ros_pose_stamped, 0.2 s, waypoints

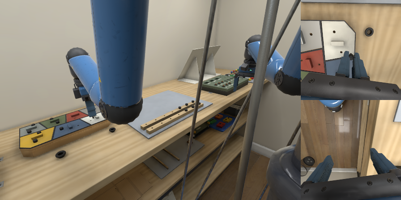R 456 -353 88, 0 0 -100, 74 67 0, 94. L 417 398 91, 0 -1 -100, -94 -34 0, 12. Base. Camera -189 230 364, 92 -13 -38, -16 -98 -6
right_pose: {position: {x: 0.4563, y: -0.3529, z: 0.0884}, orientation: {x: -0.406, y: -0.914, z: -0.002, w: 0.001}}
right_gripper: {position: 0.0940}
left_pose: {position: {x: 0.4172, y: 0.3984, z: 0.0906}, orientation: {x: 0.819, y: -0.574, z: 0.004, w: 0.004}}
left_gripper: {position: 0.0125}
base: {forward: 0.0000, left: 0.0000, turn_left: 0.000}

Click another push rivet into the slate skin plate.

left_pose: {position: {x: 0.4128, y: 0.4474, z: 0.0873}, orientation: {x: 0.819, y: -0.574, z: 0.001, w: 0.000}}
left_gripper: {position: 0.0000}
